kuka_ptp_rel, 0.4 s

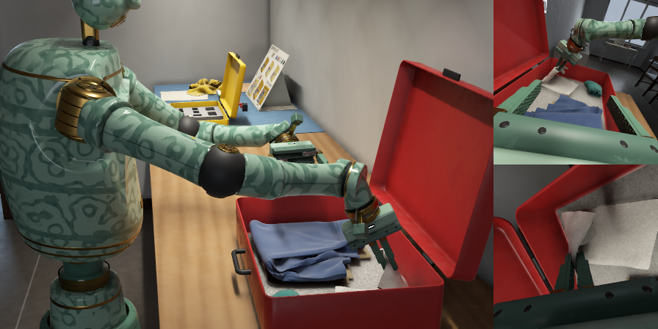R joints 79 40 -86 65 81 -68 -28, 661 -341 107, 42 -9 -90, -89 15 -43, 7. L joints 51 21 -46 76 132 -61 123, 553 -21 219, 9 -98 -17, -100 -10 0, 110. Torso joints 341. Base. Camera 191 -1532 731, 14 94 -30, 99 -15 -2

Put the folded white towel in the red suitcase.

R: PTP_REL {A1 -1.76, A2 4.95, A3 -1.01, A4 10.22, A5 -5.37, A6 -0.19, A7 8.68}
R: GRIP(4.4)
